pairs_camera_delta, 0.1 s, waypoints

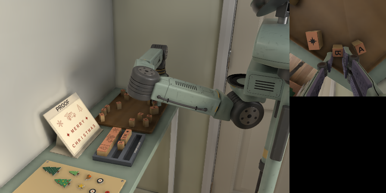R 63 23 1360, 0 91 42, -34 -40 85, 21. Base. Camera 633, 0 -91 -42

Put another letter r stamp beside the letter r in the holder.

position x=+0 y=-5 z=-3 rotation rx=+0.0 ry=+0.4 rz=+0.3 grip=-21 | base forward=+0 left=+0 turn_left=+0.0
